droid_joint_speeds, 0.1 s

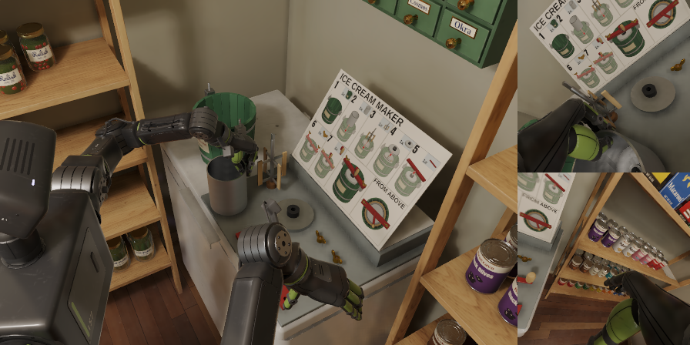R joints 101 25 -76 98 -113 95 -111, 523 -52 1112, 0 0 -100, 100 0 0, 96, tips 15 -12 123, 21 106 124, 4 106 125, -13 107 122, -28 104 102. L joints -5 69 21 122 52 -88 45, 406 456 974, 0 0 -100, -90 -43 0, 0, tips 17 -40 124, 27 -49 125, 4 -53 124, -13 -50 121, -27 -49 110. Torso joints 404. Base. Camera 384 -481 1852, 5 72 -69, 100 -7 0

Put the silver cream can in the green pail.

[0.00, 0.00, 0.00, 0.00, 0.00, 0.00, 0.00, 0.00, 0.000, 0.000, 0.000, 0.000, 0.000, 0.000, 0.000, 0.000, 0.000, 0.000, 0.000, 0.000, 0.000, 0.000, 0.000, 0.22, 0.19, -0.03, -0.03, 0.22, -0.12, 0.04, 1.00, 0.000, 0.000, 0.000, 0.000, 0.000, 0.000, 0.000, 0.000, 0.000, 0.000, 0.000, 0.000, 0.000, 0.000, 0.000, 0.000, 0.000, 0.000, 0.00]
